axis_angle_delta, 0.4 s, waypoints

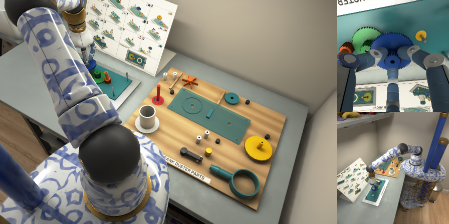R 444 441 86, 1 0 -100, 62 78 1, 18, tips 0 -17 146, 15 8 147, -16 9 146. Base. Camera -103 -179 785, 56 24 -79, 48 -87 7

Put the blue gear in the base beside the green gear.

position: -0.1 0.0 -1.5; rotation: 0.45 -0.89 0.04 0.5; gripper: 0.3; thumb: 0.0 0.4 -0.1; index: -0.4 -0.3 -0.2; middle: 0.3 -0.2 -0.1
base: 0.0 0.0 0.0
